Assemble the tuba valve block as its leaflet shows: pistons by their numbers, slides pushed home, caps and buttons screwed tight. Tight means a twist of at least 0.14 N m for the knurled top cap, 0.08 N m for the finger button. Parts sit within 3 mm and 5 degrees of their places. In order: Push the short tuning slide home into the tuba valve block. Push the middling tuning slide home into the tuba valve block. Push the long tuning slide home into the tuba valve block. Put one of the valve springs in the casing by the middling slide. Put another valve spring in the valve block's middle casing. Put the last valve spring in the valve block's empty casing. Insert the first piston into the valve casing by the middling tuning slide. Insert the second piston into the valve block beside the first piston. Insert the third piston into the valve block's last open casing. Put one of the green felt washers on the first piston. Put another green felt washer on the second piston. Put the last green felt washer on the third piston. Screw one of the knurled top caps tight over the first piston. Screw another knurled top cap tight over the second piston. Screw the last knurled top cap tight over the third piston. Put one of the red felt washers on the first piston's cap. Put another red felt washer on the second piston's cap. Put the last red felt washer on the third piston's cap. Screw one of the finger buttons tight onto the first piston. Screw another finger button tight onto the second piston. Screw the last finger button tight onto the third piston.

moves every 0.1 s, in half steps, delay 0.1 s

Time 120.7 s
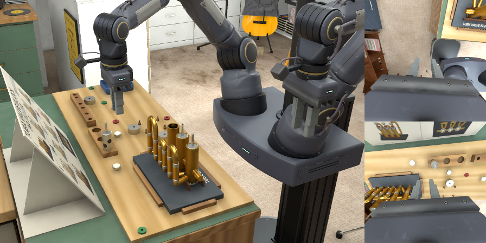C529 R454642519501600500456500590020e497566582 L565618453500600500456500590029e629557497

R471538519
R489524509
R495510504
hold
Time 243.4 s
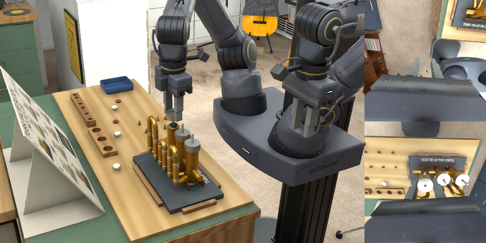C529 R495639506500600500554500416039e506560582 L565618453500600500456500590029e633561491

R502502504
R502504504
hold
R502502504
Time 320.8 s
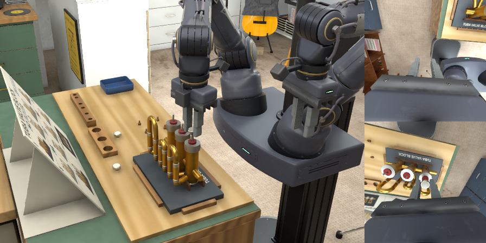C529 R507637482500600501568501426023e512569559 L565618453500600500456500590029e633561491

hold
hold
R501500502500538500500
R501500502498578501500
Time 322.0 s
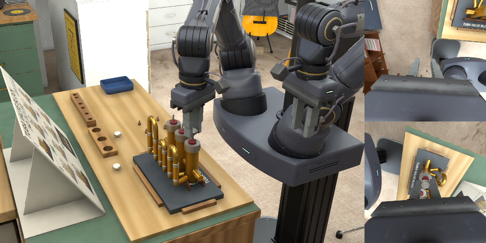C529 R507637482500600500426500432023e521565558 L565618453500600500456500590029e633561491

R502498504500612500500
R502498504500612500500
R500498504500614500500e534498489
R500498504500612500500
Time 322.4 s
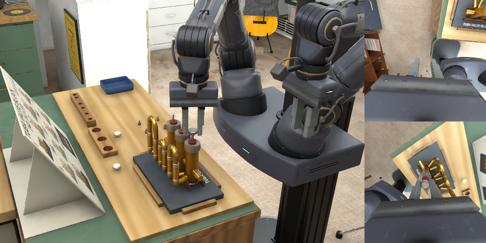C529 R507637482500600500400500507023e526564557 L565618452500600500456500590029e633561491

R502498504501612502500
R502498504502612499500
R500498504500612500500
R500498504500612500500
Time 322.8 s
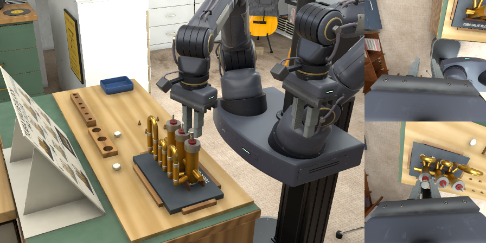C529 R507637482500600500436500577023e533564555 L565618452500600500456500590029e633561491

R500498504500614500500
R502498504502612499500
R502498504502612499500
R502498504501612502500
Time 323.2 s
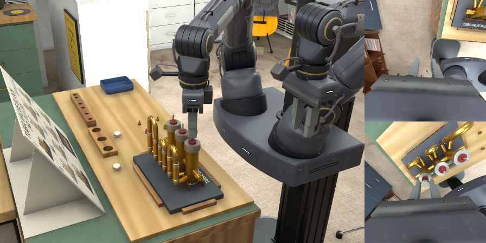C529 R507637482500600500513500599023e538565553 L565618452500600500456500590029e633561491

R502498504501604502500e533510485
R502498504500594500500
R502498504500558500500
hold
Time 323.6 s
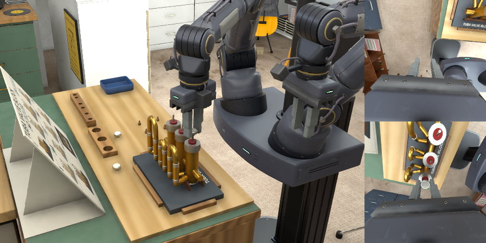C529 R507637482500600500574500567023e544566550 L565618453500600500456500590029e633561491

hold
hold
R502498504500500500510
R502498504500500500508
hold
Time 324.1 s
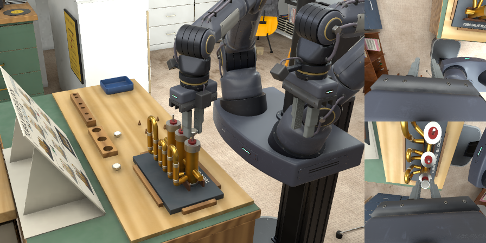C529 R507637482500600500577501564024e545567550 L565618453500600500456500590029e633561491

hold
R499498503500478500500
R499498503500438500500
R501496502500404500500
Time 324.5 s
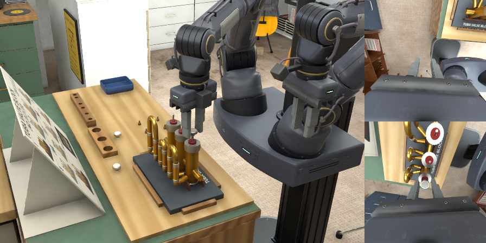C529 R507637482500600500570500572031e545566550 L565618453500600500456500590029e633561491

R501498502500390500500
R501498502500388500500
R502498504500390500500
R502498504500388500500e477498508
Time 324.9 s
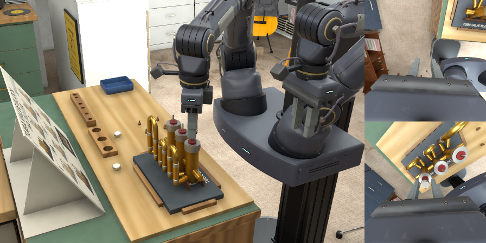C529 R507637482500600500498500600031e539565552 L565618453500600500456500590029e633561491

R501498502500392500500
R501498502500390500500
R500498504500390500500
R500500504500388500500
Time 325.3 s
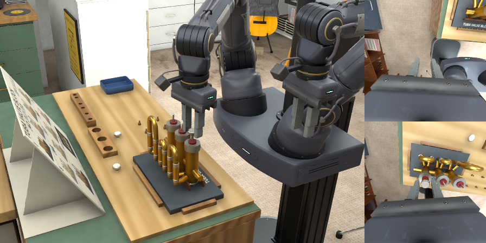C529 R507637482500600500428500569031e533564555 L565618452500600500456500590029e633561491

R501500502500388500500
R501498502500390500500
R502498504500388500500
R502498504500390500500
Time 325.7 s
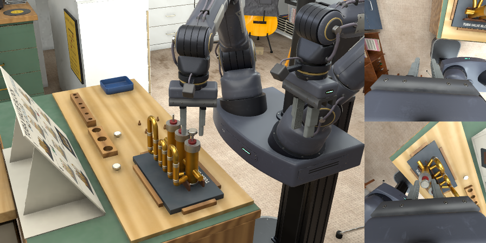C529 R507637482500600500400500495031e527565556 L565618452500600500456500590029e633561491

R502498504500390500500
R501498502500390500500e482502504
R501500502500388500500
R503500503500392500500
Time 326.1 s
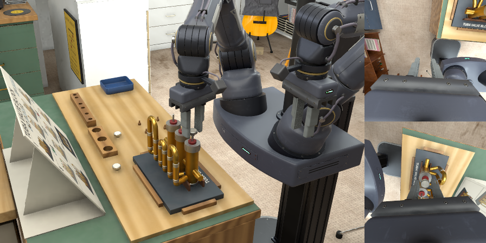C529 R507637482500600500434500425031e522565558 L565618453500600500456500590029e633561491

R500500504500388500500
R502498504498388501500
R501498502498388501500
R501498502500398500500
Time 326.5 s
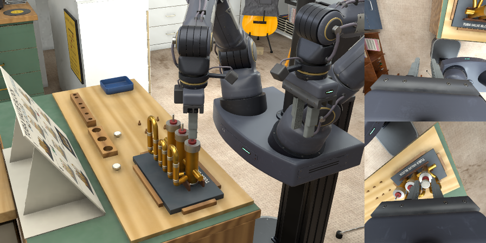C529 R507637482500600500508500400031e517567559 L565618453500600500456500590029e633561491

R501498502500410500500
R499498503500432500500
R500498504500456500500
R502498504500474500486
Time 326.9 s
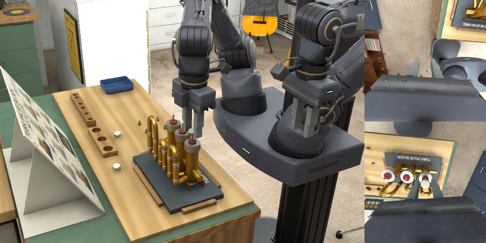C529 R507637482500600500562500422031e512568559 L565618453500600500456500590029e633561491

hold
hold
hold
hold
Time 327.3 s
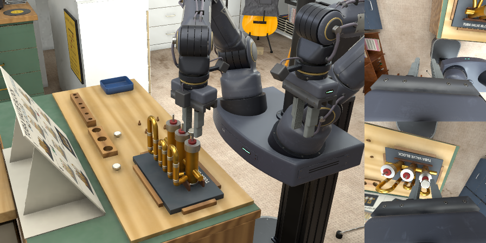C529 R507637482500600500568500427023e512569560 L565618453500600500456500590029e633561491

hold
R501500502500522500500
R501500502500558500500
R501500502498588501500
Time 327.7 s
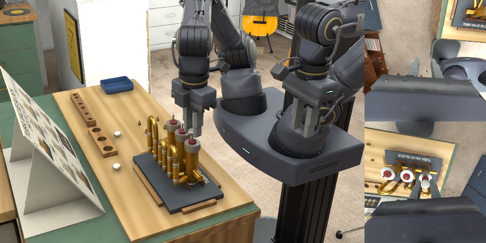C529 R507637482500600500559500420023e512569559 L565618453500600500456500590029e633561491

R501500502498606501500
R502500504500612500500
R501500502500612500500
R499500503500612500500
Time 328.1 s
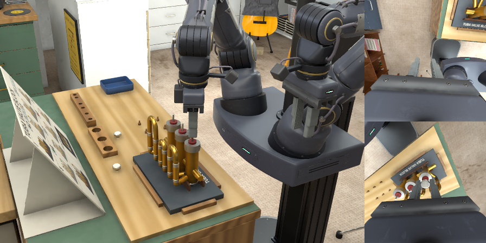C529 R507637482500600500487500401023e516567559 L565618453500600500456500590029e633561491

R500500504500610500500e532492494
R500500504500610500500
R502500504500612500500
R502500504500614500500
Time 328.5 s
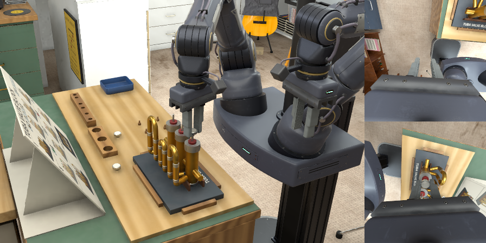C529 R507637482500600500420500440023e522565558 L565618452500600500456500590029e633561491

R502500504501612502500
R502500504501612502500
R500500504500610500500
R500500504500612500500
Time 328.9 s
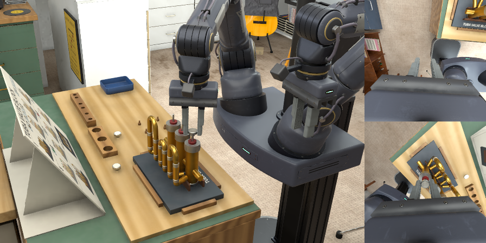C529 R507637482500600500401500517023e528564556 L565618452500600500456500590029e633561491

R500500504500614500500
R502500504500612500500
R502500504500612500500
R502500504502612499500e535506484
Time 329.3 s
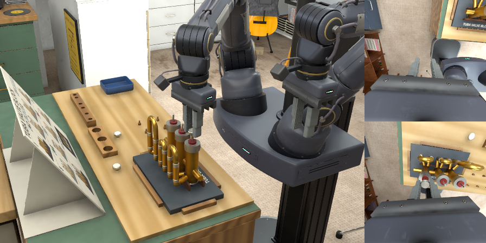C529 R507637482500600499444500583023e533564555 L565618453500600500456500590029e633561491

R502500504500614500500
R502500504500612500500
R502500504500610500500
R501500502502608499500
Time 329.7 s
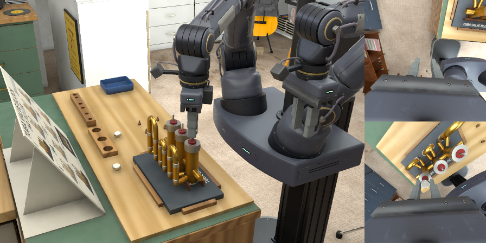C529 R507637482500600499523501597023e540565552 L565618453500600500456500590029e633561491

R501500502502604499500
R502500504500576500500
R502498504501538502500
hold
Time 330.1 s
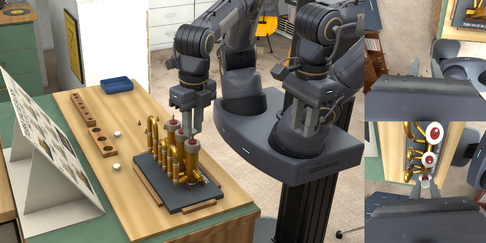C529 R507637482500600500576500565023e544566550 L565618453500600500456500590029e633561491

R501498502500500500500
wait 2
R502498504500500500510
R502498504500500500508
hold
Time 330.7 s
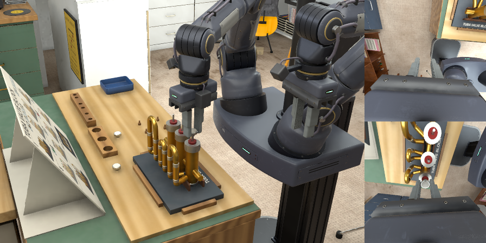C529 R507637482500600500577500564023e544567550 L565618453500600500456500590029e633561491

hold
hold
hold
R501500502500478500500
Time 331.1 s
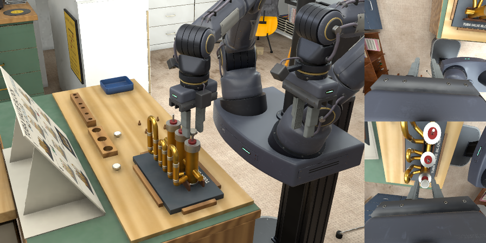C529 R507637482500600500577500564031e544566550 L565618453500600500456500590029e633561491

R501500502500436500500
R499498503500404500500
R500498504500394500500
R502498504500390500500e478496510
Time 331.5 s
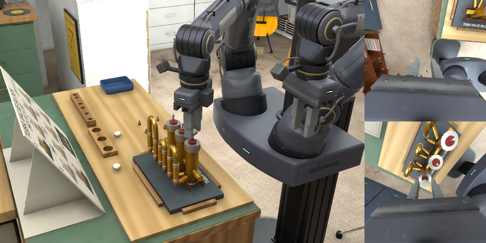C529 R507637482500600500538500593031e541566551 L565618453500600500456500590029e633561491

R502498504500390500500
R501498502500388500500
R499498503500390500500
R501498502500390500500
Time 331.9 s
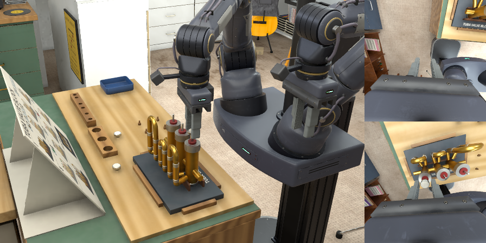C529 R507637482500600500460500592031e536565553 L565618453500600500456500590029e633561491

R502498504500388500500
R502500504500390500500
R501500502500388500500
R501498502500390500500e478502505
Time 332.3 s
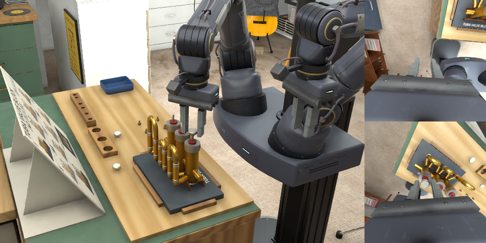C529 R507637482500600500406500534031e530564556 L565618453500600500456500590029e633561491

R501498502500392500500
R502498504500390500500
R500498504500390500500
R500498504500392500500
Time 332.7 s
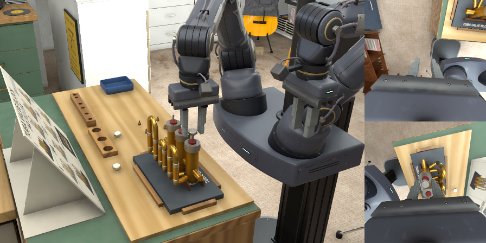C529 R507637482500600500410500456031e525565557 L565618453500600500456500590029e633561491

R501500502500390500500
R501500502500390500500
R502498504500392500500
R502498504500388500500
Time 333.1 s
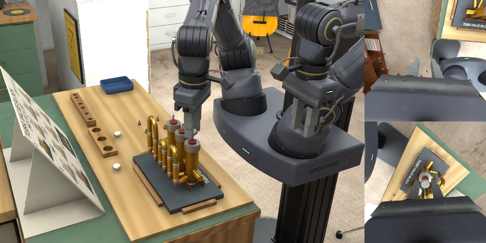C529 R507637482500600500468500405031e519566558 L565618453500600500456500590029e633561491

R502498504500388500500
R501500502500398500500e484506503
R501498502500410500500
R502498504500428500500
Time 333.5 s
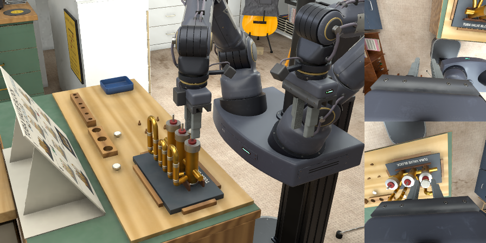C529 R507637482500600500543500410031e514568559 L565618453500600500456500590029e633561491

R502498504498454501500
R501500502498476501486
R501498502
hold
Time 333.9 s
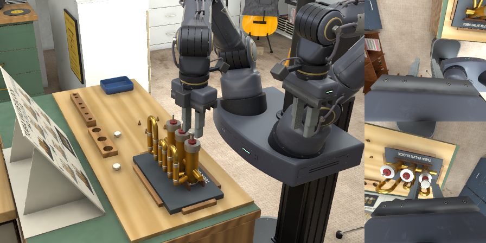C529 R507637482500600500568500427030e512568560 L565618453500600500456500590029e633561491

hold
hold
hold
R502498504500520500500
R502498504500558500500
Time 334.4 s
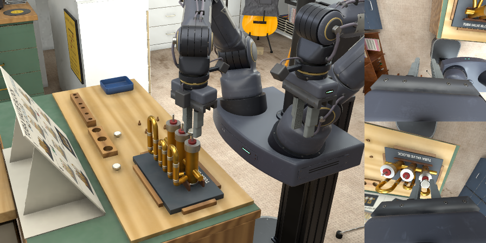C529 R507637482500600500567500426023e512568560 L565618453500600500456500590029e633561491

R502498504500590500500
R502498504500604500500
R502498504500612500500
R502498504500612500500
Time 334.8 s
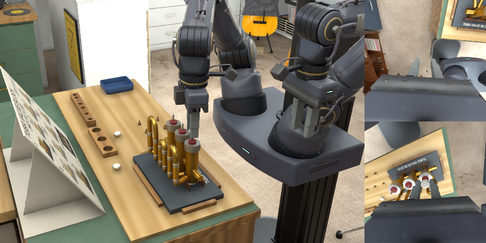C529 R507637482500600500508500400023e515567559 L565618452500600500456500590029e633561491

R501498502500612500500
R501498502500612500500
R502498504500612500500
R502498504500612500500
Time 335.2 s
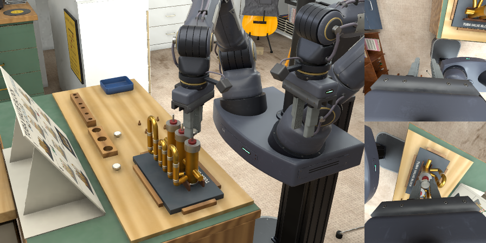C529 R507637482500600500433500426023e520566558 L565618453500600500456500590029e633561491

R502498504500610500500e532496492
R501498502500610500500
R501498502500612500500
R502498504500612500500
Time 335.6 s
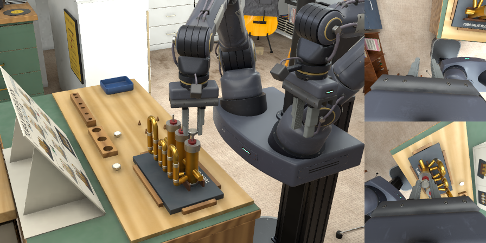C529 R507637482500600500400500497023e526565556 L565618453500600500456500590029e633561491

R500498504498612501500
R500498504498612501500
R499498503500614500500
R501498502502612499500
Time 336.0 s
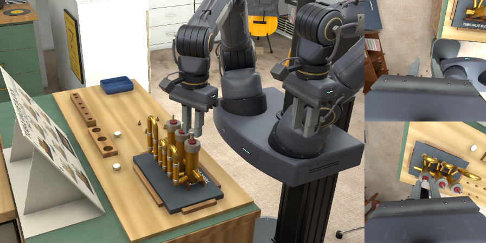C529 R507637482500600499430501571023e532564555 L565618453500600500456500590029e633561491

R502498504500610500500e535504484
R502498504501610502500
R502498504501612502500
R500498504500612500500
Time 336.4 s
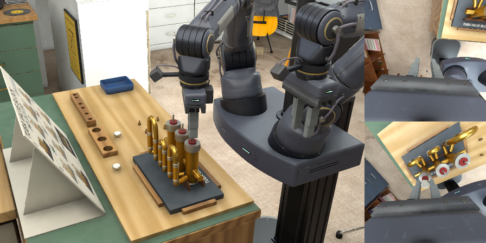C529 R507637482500600500502500600023e538565553 L565618453500600500456500590029e633561491

R500498504500610500500
R502498504500600500500
R502498504500576500500
R502498504500540500500
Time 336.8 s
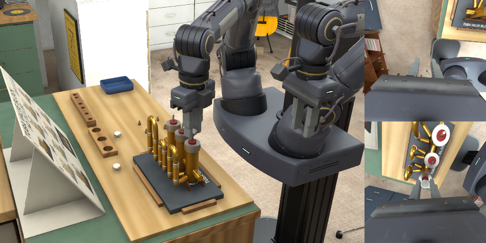C529 R507637482500600500570500571023e543566551 L565618452500600500456500590029e633561491

hold
hold
R502498504500498500510
R502498504500498500508
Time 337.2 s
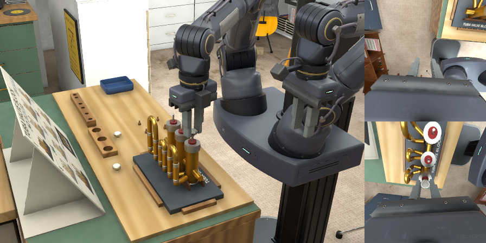C529 R507637482500600500577500563023e545566550 L565618453500600500456500590029e633561491

hold
hold
R501498502500494500500
R499498503500458500500
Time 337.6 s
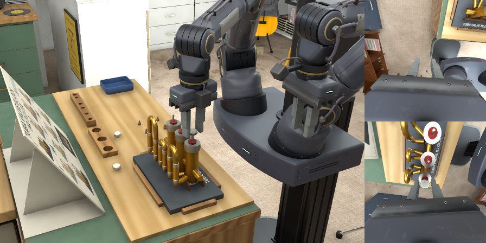C529 R507637482500600500577500564031e544566550 L565618453500600500456500590029e633561491

R499498503500418500500
R499498503500396500500
R502498504500392500500
R502498504500390500500e480496509
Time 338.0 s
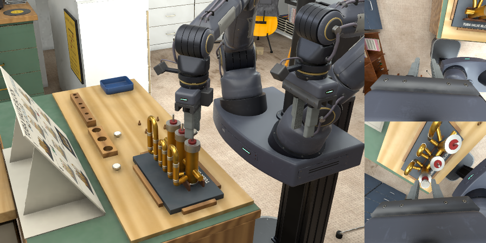C529 R507637482500600500528500596031e541565552 L565618453500600500456500590029e633561491

R502498504500390500500
R501498502500390500500
R501498502500388500500
R501498502500390500500
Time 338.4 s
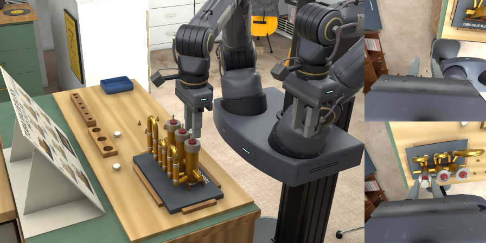C529 R507637482500600500451500587031e535564554 L565618453500600500456500590029e633561491

R501498502498388501500
R502500504498390501500
R502500504500390500500
R502498504500390500500
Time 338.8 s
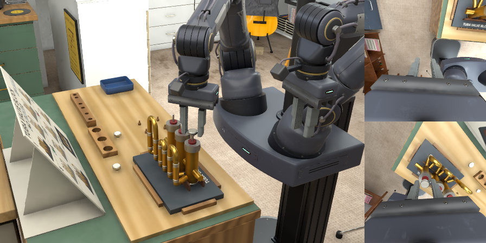C529 R507637482500600500403500526031e529564556 L565618453500600500456500590029e633561491

R501498502500388500500
R501498502500390500500
R501498502500390500500e481504502
R500498504500392500500
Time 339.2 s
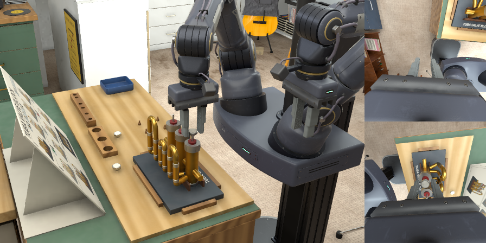C529 R507637482500600500415500447031e523565557 L565618453500600500456500590029e633561491

R502500504500390500500
R502500504500388500500
R502498504498390501500
R502498504498390501500
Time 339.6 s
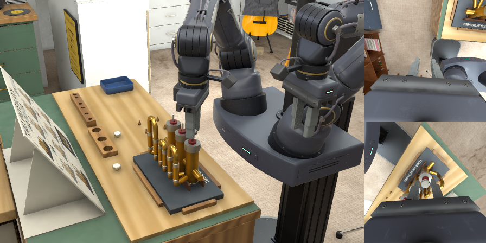C529 R507637482500600500478500402031e519566558 L565618453500600500456500590029e633560491

R501498502500392500500
R501500502500402500500
R499498503500420500500
R502498504500444500500
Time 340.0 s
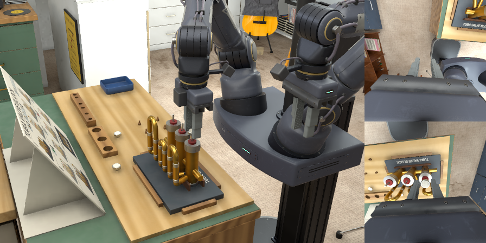C529 R507637482500600500550500413031e513568559 L565618452500600500456500590029e633560491

R501498502500466500486
R501500502498484501500
hold
R502498504500500500500
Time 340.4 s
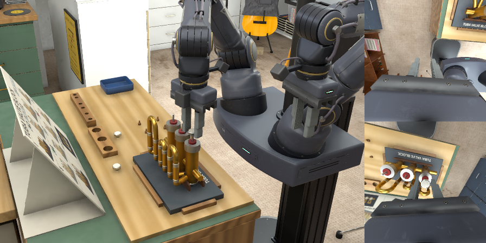C529 R507637482500600500568500426024e511569559 L565618452500600500456500590029e633560491

hold
hold
R502498504500506500500
R502498504500540500500
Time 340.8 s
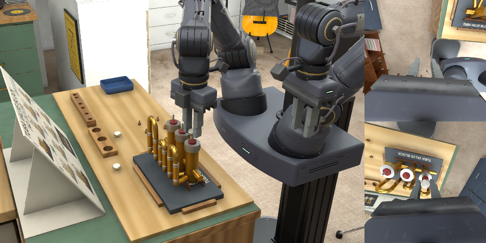C529 R507637482500600500568500426023e511569560 L565618452500600500456500590029e633561491

R502498504500576500500
R502498504500598500500
R502498504500610500500
R502498504500616500500
